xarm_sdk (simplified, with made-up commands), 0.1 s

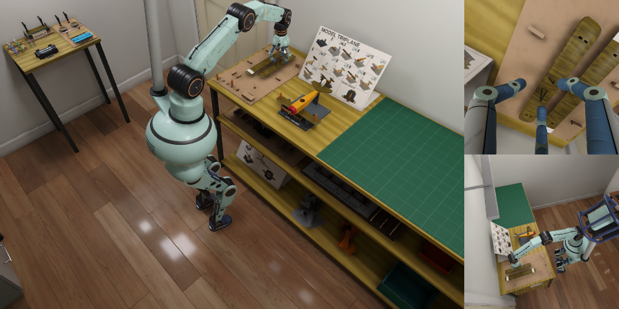R 619 190 880, 1 -5 -100, -20 98 -5, 58, tips 0 -37 147, 32 19 147, -32 18 147. Base. Camera -410 -1110 2016, 30 57 -77, 86 -51 -4
arm.set_servo_cartesian([619.0, 190.2, 880.0, -177.4, -0.2, -168.2])
arm.set_gripper_position(347)
arm.move_thumb(0.0, -37.1, 146.9)
arm.move_index(32.1, 18.6, 146.7)
arm.move_middle(-31.8, 18.5, 146.9)
base.move(0.0, 0.0, 0.0)

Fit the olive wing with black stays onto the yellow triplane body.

arm.set_servo_cartesian([619.0, 190.2, 877.0, -177.4, -0.2, -168.2])
arm.move_thumb(0.0, -36.8, 146.9)
arm.move_index(31.9, 18.7, 146.6)
arm.move_middle(-31.8, 18.6, 146.8)
